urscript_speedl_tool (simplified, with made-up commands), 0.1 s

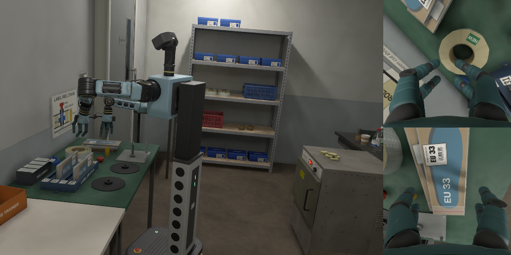R -524 611 2050, -3 99 -10, 3 10 99, 112, tips 19 -66 131, 19 66 131, -19 66 131, -19 -66 131. L -642 562 1855, -28 95 14, 66 30 -69, 26, tips 18 21 131, 19 -21 131, -19 -21 131, -19 21 131. Base. Camera 1533, 2 25 97, 100 -8 0

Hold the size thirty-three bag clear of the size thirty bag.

right: speedl(in_tool([0.042, -0.022, 0.022, -0.15, -0.06, -0.08]), a=5)
right: rq_move(0)
right: set_thumb([0.000, 0.000, 0.000])
right: set_index([0.000, 0.000, 0.000])
right: set_middle([0.000, 0.000, 0.000])
right: set_ring([0.000, 0.000, 0.000])
left: speedl(in_tool([-0.180, 0.064, -0.092, -0.15, 0.30, -0.98]), a=5)
left: rq_move(196)
left: set_thumb([0.000, 0.000, 0.000])
left: set_index([0.000, 0.000, 0.000])
left: set_middle([0.000, 0.000, 0.000])
left: set_ring([0.000, 0.000, 0.000])
set_base([0.000, 0.000, 0.00])
